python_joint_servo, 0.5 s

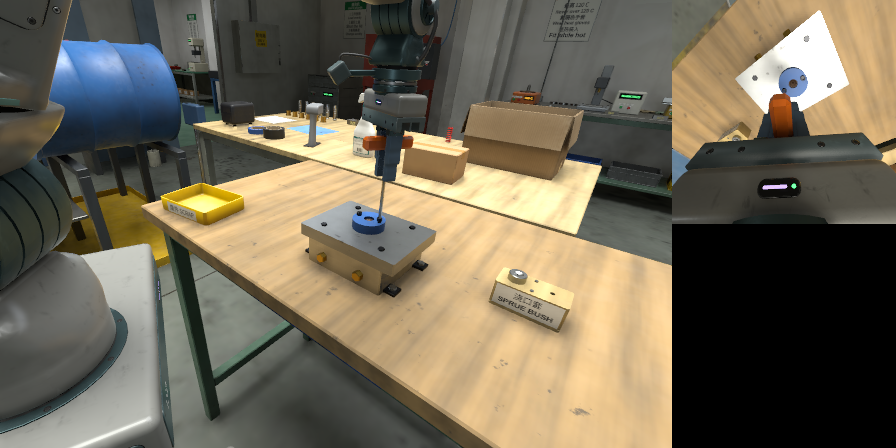R joints 22 23 36 103 -15 60 -152, 533 58 181, 0 0 -100, 13 99 0, 17. Torso joints 511. Base. Camera 215 -352 342, 43 78 -46, 88 -47 4
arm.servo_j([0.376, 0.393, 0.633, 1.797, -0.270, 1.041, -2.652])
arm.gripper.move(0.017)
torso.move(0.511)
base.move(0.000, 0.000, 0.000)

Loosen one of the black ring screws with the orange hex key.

arm.servo_j([0.207, 0.353, 0.413, 1.793, -0.169, 1.032, -1.664])
arm.gripper.move(0.000)
